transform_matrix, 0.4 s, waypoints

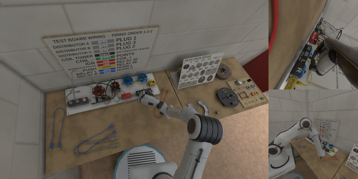R 728 26 75, 96 11 -27, -10 99 2, 0, tips 24 53 155, 26 78 157, 9 64 89, -14 61 79, -32 59 72. Base. Camera 300 244 989, 42 -14 -89, -9 -99 11
matrix: -0.271 -0.103 0.957 0.728 -0.004 0.994 0.106 0.026 -0.963 0.025 -0.269 0.075; gripper: 0.000; thumb: 0.024 0.053 0.155; index: 0.026 0.078 0.157; middle: 0.009 0.064 0.089; ring: -0.014 0.061 0.079; little: -0.032 0.059 0.072
base: 0.000 0.000 0.000

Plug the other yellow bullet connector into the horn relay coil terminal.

matrix: -0.275 -0.101 0.956 0.726 -0.004 0.995 0.104 0.025 -0.961 0.025 -0.274 0.062; thumb: 0.029 0.075 0.143; index: 0.030 0.058 0.145; middle: 0.009 0.063 0.090; ring: -0.015 0.062 0.079; little: -0.031 0.059 0.072
base: 0.000 0.000 0.001
